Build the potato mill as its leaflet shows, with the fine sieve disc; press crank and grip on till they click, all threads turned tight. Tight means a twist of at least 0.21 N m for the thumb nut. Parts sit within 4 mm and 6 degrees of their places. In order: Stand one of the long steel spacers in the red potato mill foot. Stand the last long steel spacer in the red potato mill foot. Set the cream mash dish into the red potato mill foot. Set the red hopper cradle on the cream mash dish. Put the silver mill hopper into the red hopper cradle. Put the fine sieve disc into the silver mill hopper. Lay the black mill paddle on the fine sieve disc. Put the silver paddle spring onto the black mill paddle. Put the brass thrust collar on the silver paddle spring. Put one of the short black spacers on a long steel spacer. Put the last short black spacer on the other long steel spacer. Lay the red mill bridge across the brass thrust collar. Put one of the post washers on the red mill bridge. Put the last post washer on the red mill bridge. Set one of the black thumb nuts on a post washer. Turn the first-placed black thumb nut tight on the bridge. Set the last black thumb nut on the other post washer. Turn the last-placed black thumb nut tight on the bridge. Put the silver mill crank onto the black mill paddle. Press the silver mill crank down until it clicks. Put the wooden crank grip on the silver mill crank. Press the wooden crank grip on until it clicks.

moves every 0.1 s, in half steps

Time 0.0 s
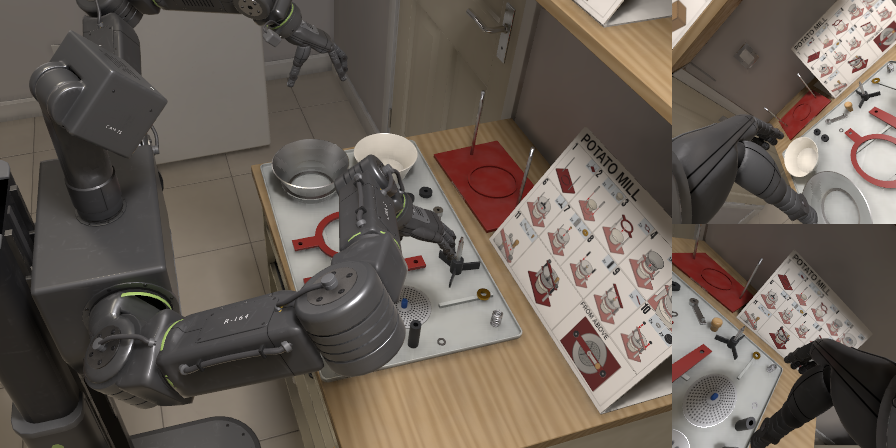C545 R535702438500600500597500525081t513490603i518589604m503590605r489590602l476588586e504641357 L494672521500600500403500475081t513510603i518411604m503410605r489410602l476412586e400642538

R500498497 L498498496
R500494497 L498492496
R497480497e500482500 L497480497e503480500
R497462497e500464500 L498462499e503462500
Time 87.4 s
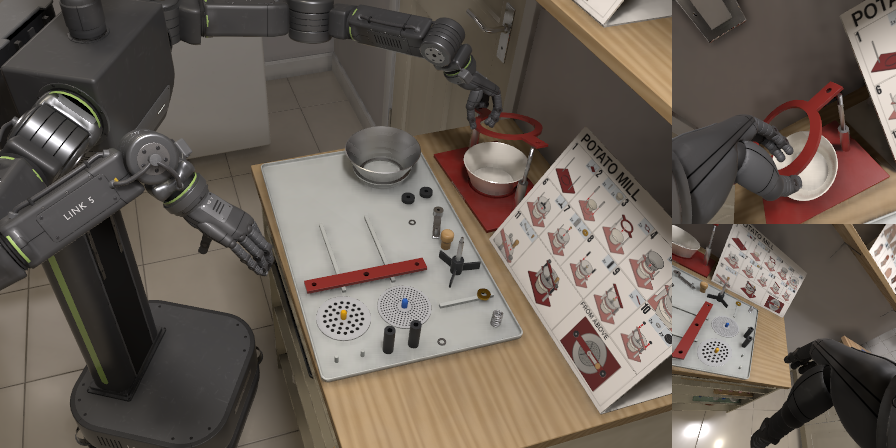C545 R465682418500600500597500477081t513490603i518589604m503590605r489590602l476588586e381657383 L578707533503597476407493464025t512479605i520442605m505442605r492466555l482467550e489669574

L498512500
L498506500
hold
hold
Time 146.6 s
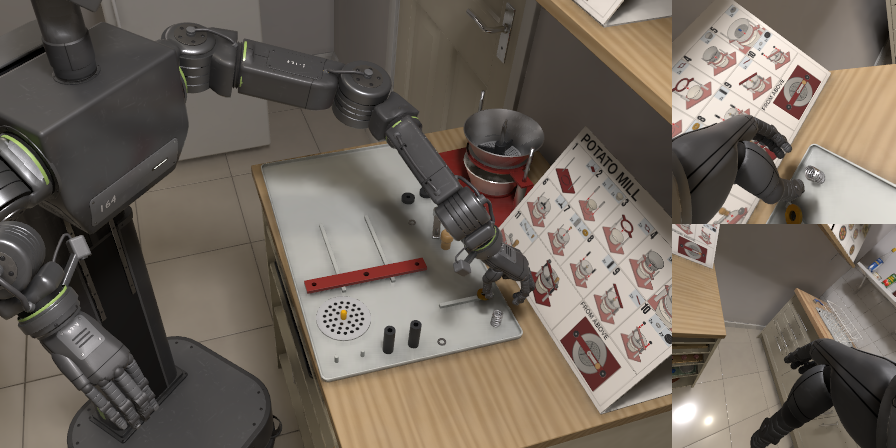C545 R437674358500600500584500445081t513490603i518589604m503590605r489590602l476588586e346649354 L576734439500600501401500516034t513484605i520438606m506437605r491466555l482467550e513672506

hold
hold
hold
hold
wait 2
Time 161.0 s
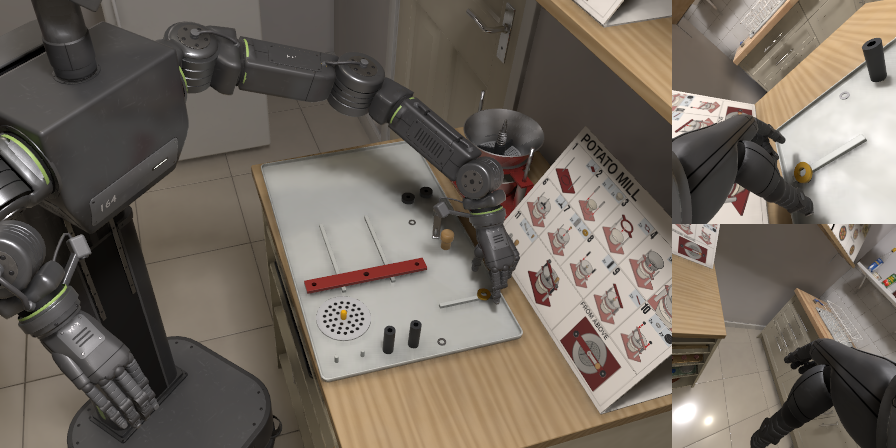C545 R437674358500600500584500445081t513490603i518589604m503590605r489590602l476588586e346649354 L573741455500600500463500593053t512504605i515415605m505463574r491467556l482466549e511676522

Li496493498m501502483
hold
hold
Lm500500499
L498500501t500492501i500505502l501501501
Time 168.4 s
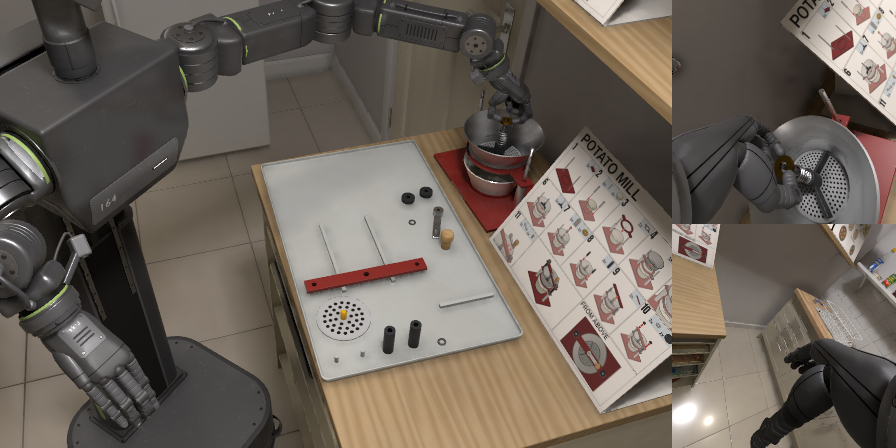C545 R437674358500600500584500445081t513490603i518589604m503590605r489590602l476588586e346649354 L592710536493600496402494516011t514478590i514446592m505463556r492465550l482466545e499658557

L496510501
hold
L499502498
L501500498
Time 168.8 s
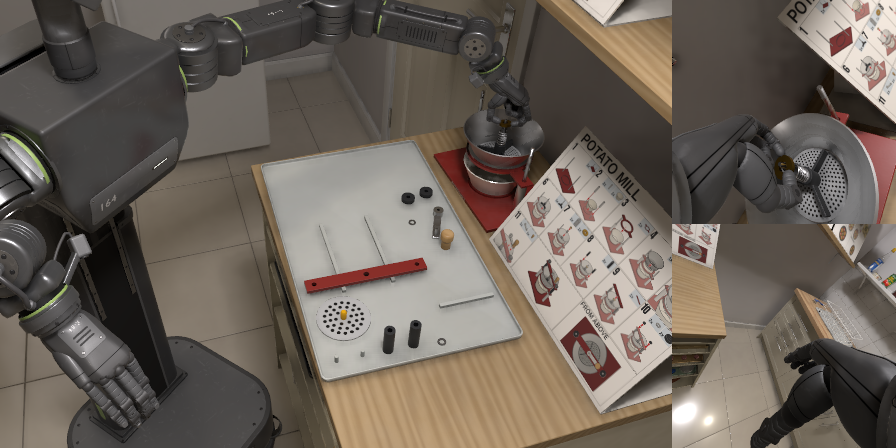C545 R437674358500600500584500445081t513490603i518589604m503590605r489590602l476588586e346649354 L592711536493600496402494516011t514478590i514446592m505463556r492465550l482466545e499658557

L500500500
L498502501
L496506501
L496508501
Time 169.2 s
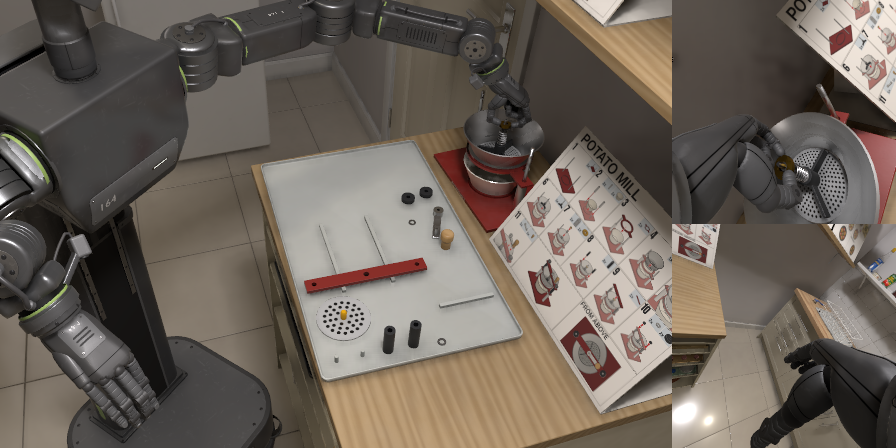C545 R437674358500600500584500445081t513490603i518589604m503590605r489590602l476588586e346649354 L592712536493600496402494516011t514478590i514446592m505463556r492465550l482466545e499659557

L496510499
L498510499
L498510499
L498508499
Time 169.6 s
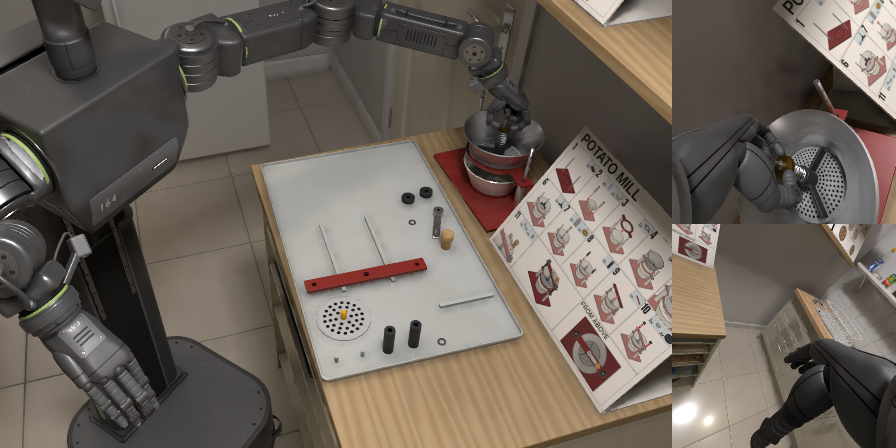C545 R437674358500600500584500445081t513490603i518589604m503590605r489590602l476588586e346649354 L592714536493600496402494516011t514478590i514446592m505463556r492465550l482466545e499659557

L498508499
hold
L498504501t500498499i501504498
Lt500497499i501505498
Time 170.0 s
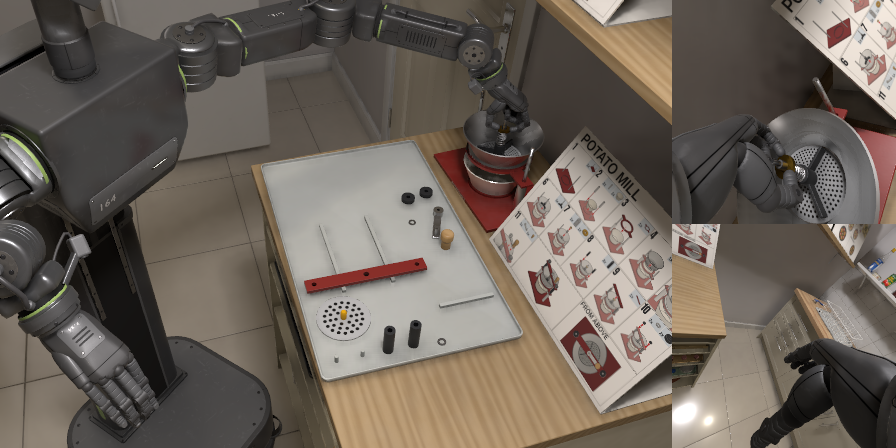C545 R437674358500600500584500445081t513490603i518589604m503590605r489590602l476588586e346649354 L592715536493600496401494516012t515479591i515446592m505463555r492465550l482466545e499660556

L498498499t500496499m500500499r500499499l500499499
Lt499496498
Lm500500498r500499498l500499498
hold
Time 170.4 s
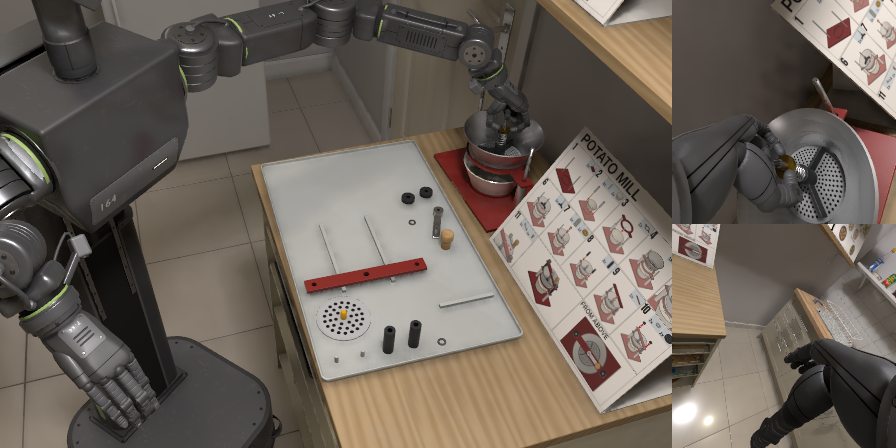C545 R437674358500600500584500445081t513490603i518589604m503590605r489590602l476588586e346649354 L592715536493600496402494516011t515478591i515446592m505463554r492464548l482465544e499660556

hold
hold
Lt500498499i501504499
L496496501t500499500i500501500
Lt500501500i500499500
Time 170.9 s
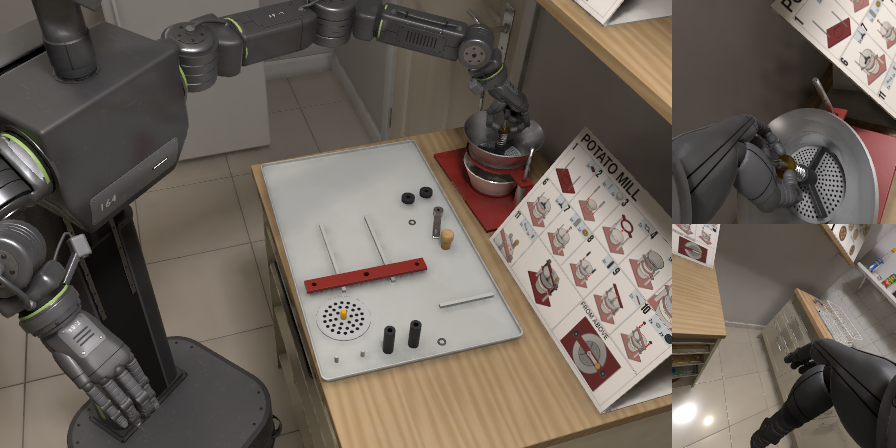C545 R437674358500600500584500445081t513490603i518589604m503590605r489590602l476588586e346649354 L592715536493600496402494516011t514478591i515446592m505463553r492464548l482465543e499659557

L496494499t500502500i500498500
L497486497t500503500i500497500
L493476490t500503500i500497500
L482474468501502498500t499507500i499492499m500500503r500500501l500500501
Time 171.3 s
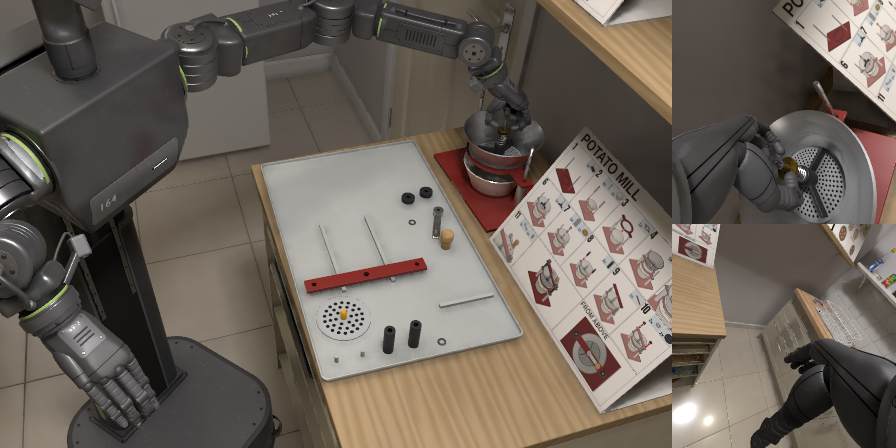C545 R437674358500600500584500445081t513490603i518589604m503590605r489590602l476588586e346649354 L592713536493600496401494516015t514481591i515443592m505463553r492464548l482465543e499659557

L469480441t499505499m500500505l501502503
L455488417501504498500t499503499m500501506r500502505l500502505
L447492398m500500505r500501503l500501503
L443496391501506498500m500500504
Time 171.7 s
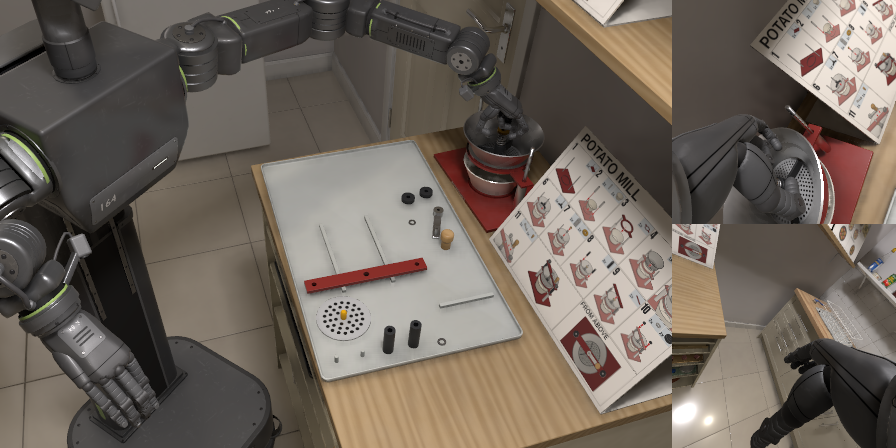C545 R437674358500600500584500445081t513490603i518589604m503590605r489590602l476588586e346649354 L585710522495600497402495518023t513486590i514436591m505463560r492466551l482467547e496658560

L442500386501508498500r500500502l500500501
L442504386501510498500l501501502
L442506386500510500500
L442506388500508500500r499500502
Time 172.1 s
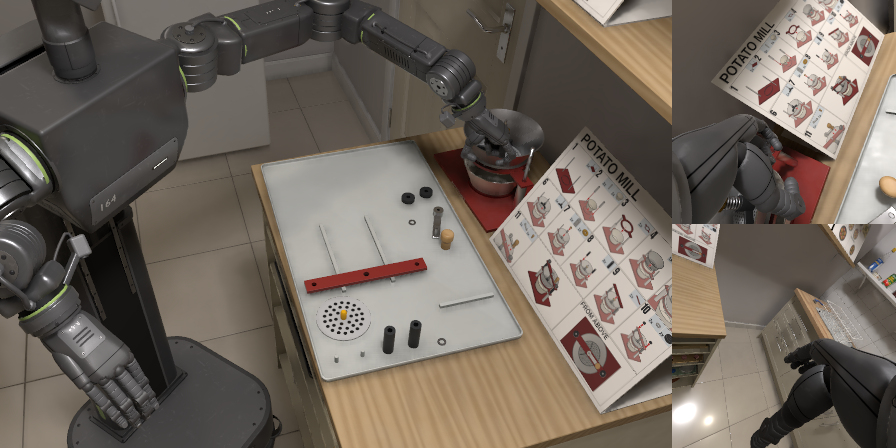C545 R437674358500600500584500445081t513490603i518589604m503590605r489590602l476588586e346649354 L574711502496600498403497523023t513486590i514436591m505463562r492466553l482468549e497658559

L442508388501508498500l500500501e522502473
L442508388499510498500e526500466
L442510388501510498500
L442512388501510498500r500501501
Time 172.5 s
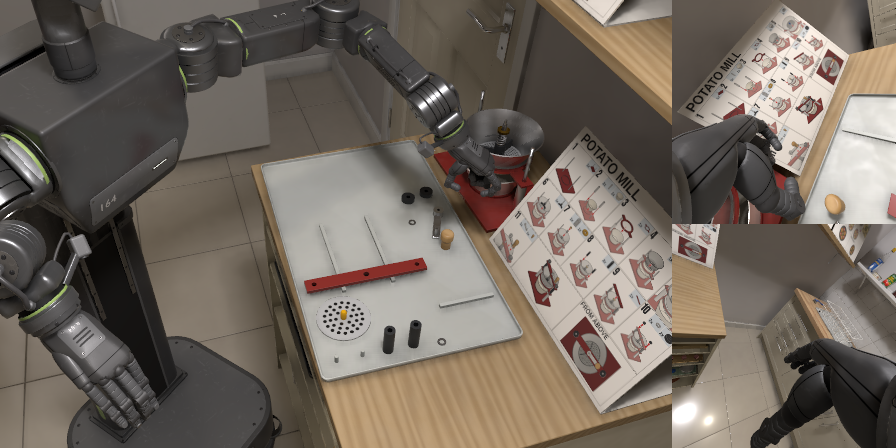C545 R437674358500600500584500445081t513490603i518589604m503590605r489590602l476588586e346649354 L564712482497600498404498528023t513486590i514436591m505463562r491466555l482468550e502659553

L442514388501510498500
L443516391501510498500
L443518391501508498500
L443520391501508498500
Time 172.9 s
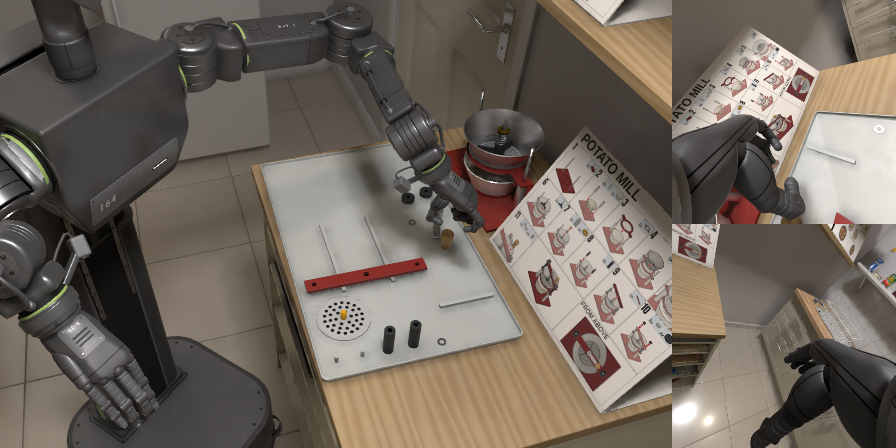C545 R437674358500600500584500445081t513490603i518589604m503590605r489590602l476588586e346649354 L554716462499600499406499534023t513486590i514436591m505463562r491467556l482468550e508662542

L443524391501508498500e530518415
L443526391501508498500e527516412
L445532393501508498500e521522408
L449540401e515528409
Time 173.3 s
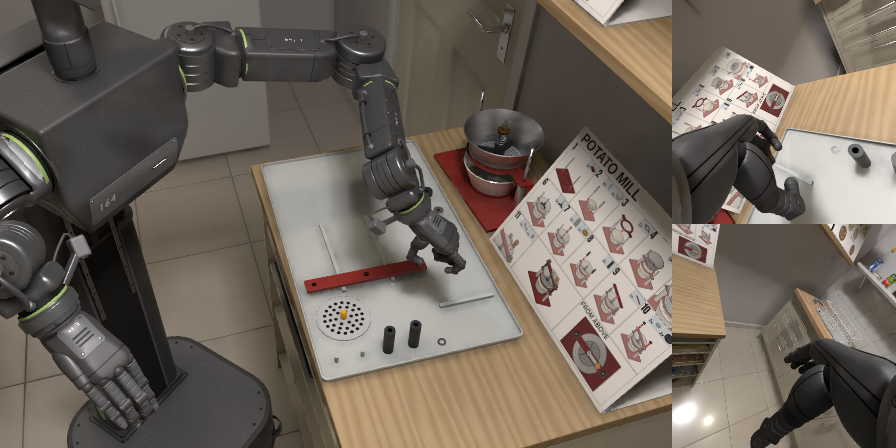C545 R437674358500600500584500445081t513490603i518589604m503590605r489590602l476588586e346649354 L543721442500600500408500538023t513486590i514436591m505463562r491467556l482468550e513666526

L454546412499506498500e508528417
L466546437e503526438
L479540463e499524460
L490526485
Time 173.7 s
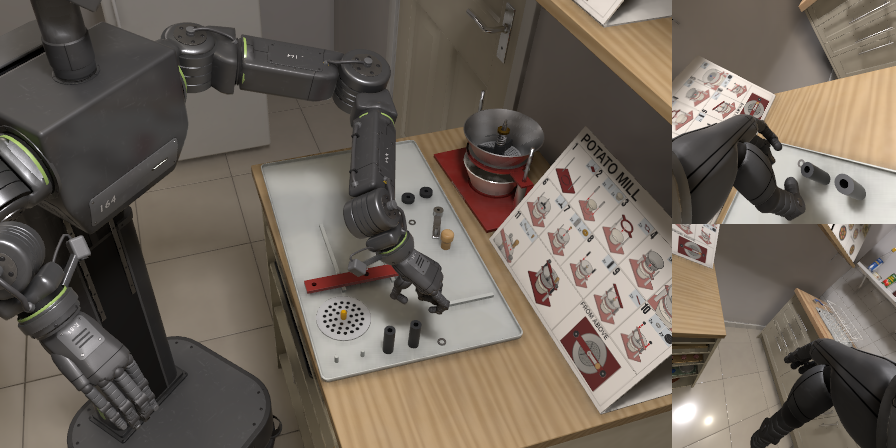C545 R437674358500600500584500445081t513490603i518589604m503590605r489590602l476588586e346649354 L537729429501600500409501541023t513486590i514436591m505463562r491467556l482468550e513670514

L495512496500500500500
hold
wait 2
Lt500500501i499499502m500500501
Lt501503507i500494508m499500510
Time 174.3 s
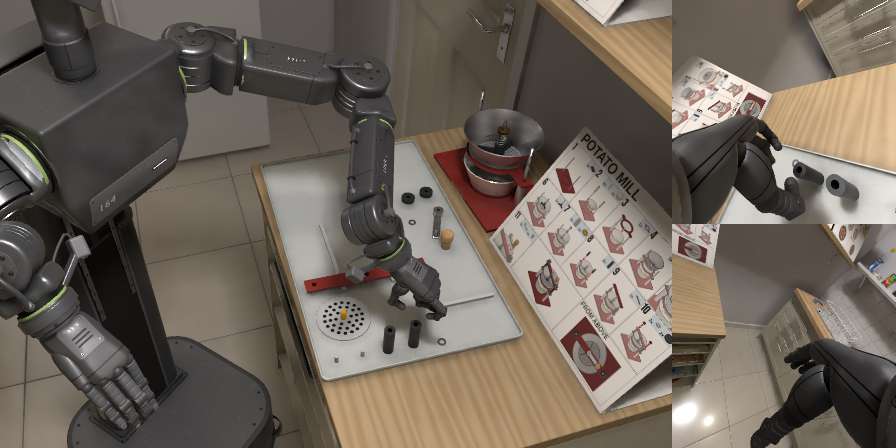C545 R437674358500600500584500445081t513490603i518589604m503590605r489590602l476588586e346649354 L536731428501600500409501541024t513486590i514436592m505463562r491467556l482468550e513671513

Lt502512513i502485513m499491528
Lt501520512i505479510m499467539
Lt499520506i505483504m501450531
Li505491500m501460515
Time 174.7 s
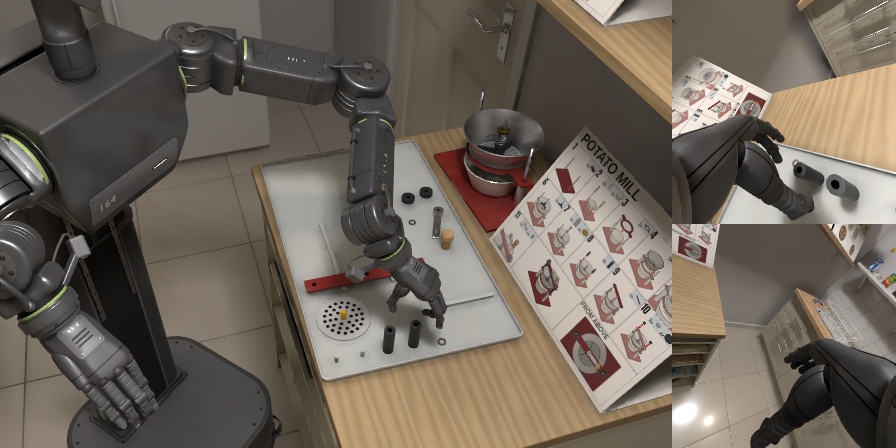C545 R437674358500600500584500445081t513490603i518589604m503590605r489590602l476588586e346649354 L536731428501600500409501541066t514504604i517414604m504436602r491467556l482468550e513671513

Lt498507499m501476503
Lm500490500
Lm500495500
hold
